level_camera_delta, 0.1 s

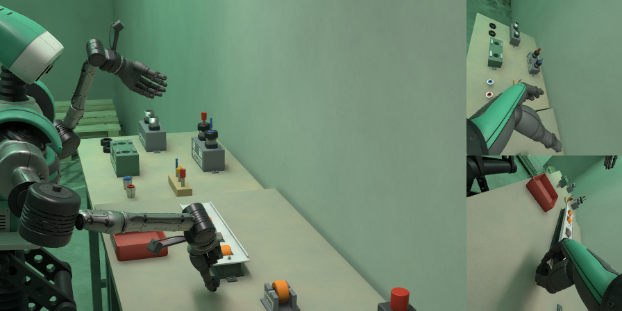R -54 759 1486, 27 96 8, -25 -1 97, 14, tips 15 27 124, 15 67 125, 6 45 63, -10 43 55, -22 42 50. L -206 425 2106, 93 36 -6, 10 -41 -91, 96, tips 15 12 123, 21 -106 124, 4 -106 125, -13 -107 122, -28 -104 102. Base. Camera 796, 0 30 96, 100 -1 0

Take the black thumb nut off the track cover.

R500507500500500500486t501509498i501491498m500499500r500499500l500500500 L516513477508511507500 B500500500
